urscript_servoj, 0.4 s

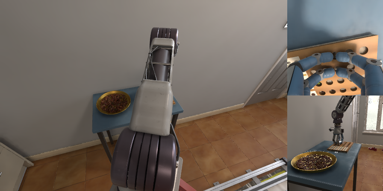R joints 79 68 73 -1 42 74, 332 -657 17, -2 4 -100, -89 -46 0, 4, tips 18 -11 130, 18 9 130, -18 9 131, -18 -9 131. Torso joints 528. Head -69 42. Camera 173 112 707, 27 -70 -66, -93 -36 0
servoj([1.3858, 1.1830, 1.2657, -0.0190, 0.7370, 1.2901])
rq_move(247)
set_thumb([0.018, -0.011, 0.130])
set_index([0.018, 0.009, 0.130])
set_middle([-0.018, 0.009, 0.131])
set_ring([-0.018, -0.009, 0.131])
set_torso([0.528])
set_head([-1.1977, 0.7275])

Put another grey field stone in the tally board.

servoj([1.3861, 1.1706, 1.2757, -0.0192, 0.7396, 1.2898])
rq_move(244)
set_thumb([0.018, -0.011, 0.131])
set_index([0.018, 0.011, 0.131])
set_middle([-0.018, 0.011, 0.131])
set_ring([-0.018, -0.011, 0.131])
